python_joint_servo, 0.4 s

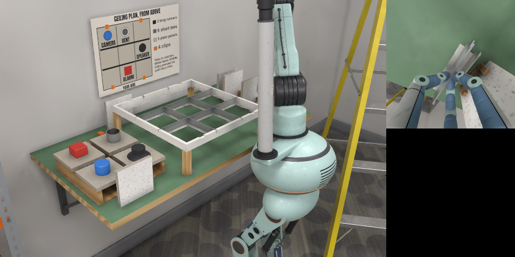R joints 45 28 115 9 32 -54, 308 -317 70, 1 0 -100, 100 3 1, 0, tips 0 -10 145, 4 3 146, -5 3 146. Torso joints 303. Base. Camera -790 1264 891, 63 -62 -47, -70 -72 0
arm.servo_j([0.785, 0.492, 2.009, 0.150, 0.566, -0.936])
arm.gripper.move(0.000)
arm.move_thumb(0.000, -0.010, 0.145)
arm.move_index(0.004, 0.003, 0.146)
arm.move_middle(-0.005, 0.003, 0.146)
torso.move(0.303)
base.move(0.000, 0.000, 0.000)

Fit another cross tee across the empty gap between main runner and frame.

arm.servo_j([0.638, 0.259, 2.104, 0.078, 0.673, -0.919])
arm.gripper.move(0.041)
arm.move_thumb(0.000, 0.019, 0.124)
arm.move_index(-0.030, -0.017, 0.110)
arm.move_middle(0.028, -0.016, 0.111)
